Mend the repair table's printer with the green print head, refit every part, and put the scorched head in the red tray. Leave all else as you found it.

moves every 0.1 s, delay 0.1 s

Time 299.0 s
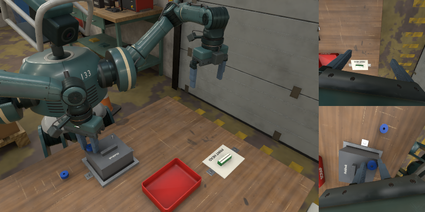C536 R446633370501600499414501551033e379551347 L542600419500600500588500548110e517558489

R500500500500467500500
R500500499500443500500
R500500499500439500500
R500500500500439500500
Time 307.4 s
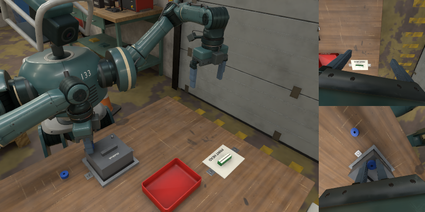C536 R446632371500600499465501594023e386595327 L542600419500600500587500548110e517558489

hold
hold
R500501500500524500510
R499501500500549500500
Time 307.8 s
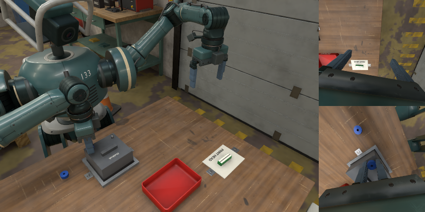C536 R446632371500600499474501597025e386594327 L542600419500600500587500548110e517558489

R499500500500560500500e496487501
R500500500501561500500
R501500500501562500500
R500500500500561500500e497488502
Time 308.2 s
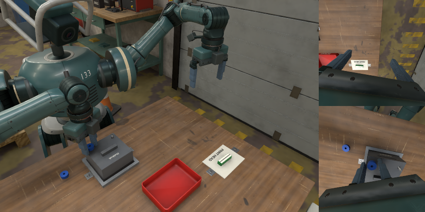C536 R446633371500600500549500587033e385591327 L542600419500600500587500548110e517558489

R500500500500561500500
R500500500500561500500e496485503
R500500500500561500500
R500499500500561500500
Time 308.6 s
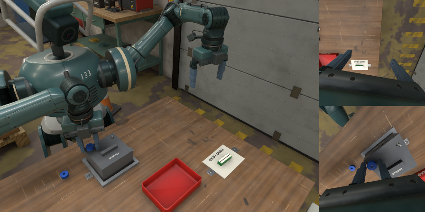C536 R446633371499600500598501517033e383585328 L542600419500600500588500548110e517558489

R500500500501561500500
R500500499501561500500e495485504
R500500500500561500500
R500499500500561500500
